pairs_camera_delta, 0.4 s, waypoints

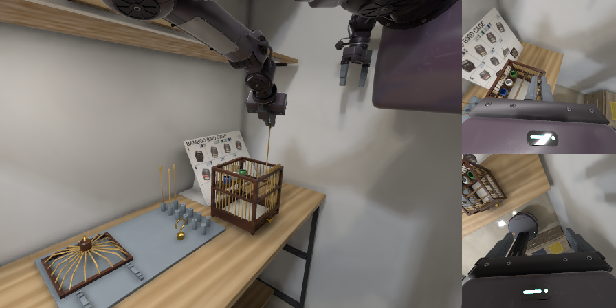R 462 -269 868, -4 96 27, 86 -11 50, 110. L 128 -104 746, 26 46 85, 93 13 -35, 7. Base. Camera 487, 4 -96 -27

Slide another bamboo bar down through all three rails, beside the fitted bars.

R: position x=+0 y=+0 z=+0 | L: position x=-5 y=+108 z=+27 rotation rx=+0.8 ry=-0.1 rz=+0.3 grip=-2 | base forward=+0 left=+0 turn_left=+0.0
